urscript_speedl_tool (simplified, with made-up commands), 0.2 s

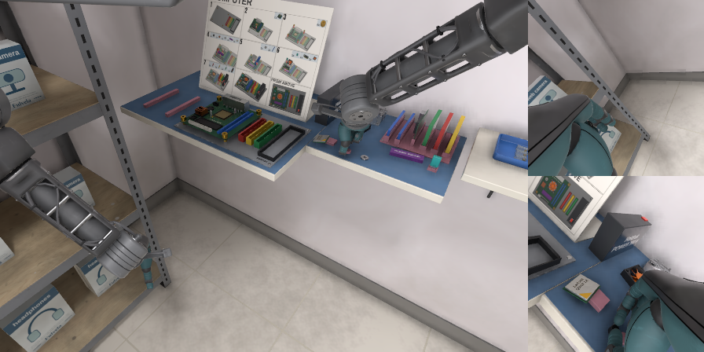R 209 482 682, 0 100 0, 34 0 94, 1, tips 18 34 106, 19 56 108, 7 44 71, -10 40 63. L -307 732 498, 0 100 -1, 34 -1 -94, 96, tips 15 12 123, 21 -106 124, 4 -106 125, -13 -107 122. Camera 1364, 0 64 77, 100 0 0

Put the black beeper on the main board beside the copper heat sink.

right: speedl(in_tool([0.000, 0.000, -0.030, 0.00, 0.00, 0.00]), a=5)
right: rq_move(255)
right: set_thumb([-0.001, 0.005, 0.000])
right: set_index([0.000, 0.000, 0.000])
right: set_middle([0.000, 0.000, -0.005])
right: set_ring([0.000, -0.001, -0.005])
left: speedl(in_tool([0.000, 0.000, 0.000, 0.00, 0.00, 0.00]), a=5)
left: rq_move(0)
left: set_thumb([0.000, 0.000, 0.000])
left: set_index([0.000, 0.000, 0.000])
left: set_middle([0.000, 0.000, 0.000])
left: set_ring([0.000, 0.000, 0.000])
